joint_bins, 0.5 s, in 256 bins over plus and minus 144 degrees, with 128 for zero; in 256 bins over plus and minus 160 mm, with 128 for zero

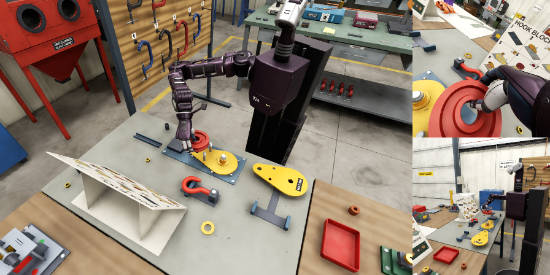R joints 68 55 -70 119 74 -60 36, 457 -87 137, -17 23 -96, 85 53 -3, 33, tips 12 17 105, 19 63 105, 6 62 105, -8 36 47, -18 35 42. Torso joints 681. Base. Camera 844 371 787, -50 -50 -71, -72 70 2

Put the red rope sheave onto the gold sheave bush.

128 119 125 134 124 126 132 55 128 128 128 129 129 129 128 129 128 128 128 128 128 128 128 128 128 128 128
